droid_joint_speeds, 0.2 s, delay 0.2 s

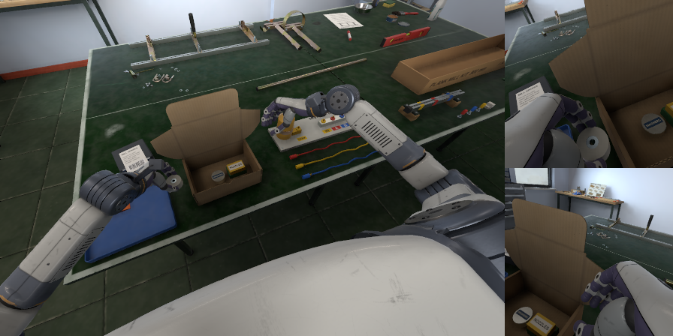R joints 14 54 -10 108 82 -53 10, 535 -257 975, 4 55 -83, 95 24 20, 25, tips 15 26 124, 21 67 126, 4 67 125, -12 68 122, -27 70 109. L joints 29 37 -47 118 27 -69 67, 509 80 891, 1 -40 -92, -100 -3 1, 39, tips 15 -19 124, 24 -74 125, 6 -74 125, -10 -41 57, -21 -41 52. Torso joints 725. Base. Camera 117 -27 1425, 53 -22 -82, -38 -93 0

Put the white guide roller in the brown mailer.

[-0.01, 0.00, 0.00, 0.00, 0.00, 0.00, 0.00, 0.73, 0.000, 0.000, 0.000, 0.000, 0.000, 0.000, 0.000, 0.000, 0.000, 0.000, 0.000, 0.000, 0.000, 0.000, 0.000, 0.18, -0.60, -0.24, -0.52, -0.31, -0.02, 0.09, 0.74, 0.000, 0.000, 0.000, 0.000, 0.000, 0.000, 0.000, 0.000, 0.000, 0.000, 0.000, 0.000, 0.000, 0.000, 0.000, 0.002, 0.000, 0.000, 0.00]
